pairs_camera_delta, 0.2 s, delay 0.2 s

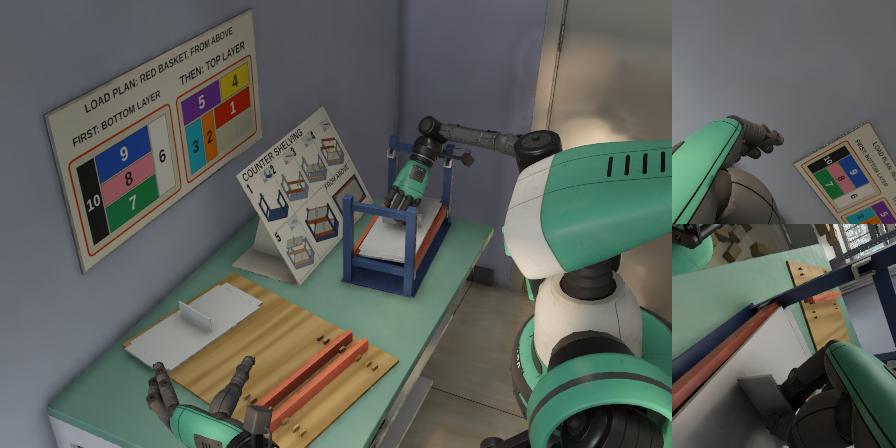R 162 -17 1838, -34 74 58, -21 53 -82, 0, tips 16 37 124, 22 52 126, 5 51 124, -12 48 121, -28 50 109. L -175 191 996, -7 -57 82, 99 -10 1, 96, tips 15 12 123, 21 -106 124, 4 -106 125, -13 -107 122, -28 -104 102. Base. Camera 1886, -2 -84 -54

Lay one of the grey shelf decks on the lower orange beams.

R: position x=-4 y=+6 z=+5 rotation rx=+0.2 ry=+0.4 rz=-0.7 grip=+1 thumb thumb_x=-1 thumb_y=+15 thumb_z=-6 index index_x=-2 index_y=-12 index_z=-5 middle middle_x=+0 middle_y=-1 middle_z=-1 ring ring_x=+1 ring_y=-3 ring_z=-1 little little_x=+0 little_y=+1 little_z=+0 | L: position x=+0 y=+0 z=-1 | base forward=+0 left=+0 turn_left=+0.0
